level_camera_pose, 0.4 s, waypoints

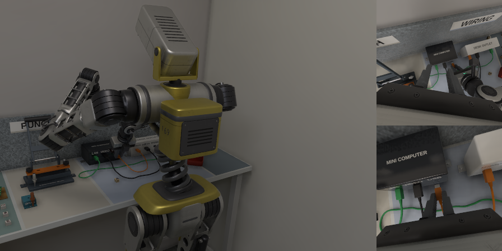R -285 657 1436, -28 88 39, 81 0 59, 14. L -386 439 1383, -6 88 47, 99 0 13, 37. Base. Camera 707, 3 32 95, 100 -8 0
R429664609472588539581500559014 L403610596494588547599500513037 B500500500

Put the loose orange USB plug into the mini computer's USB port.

R426664612471587540581500559000
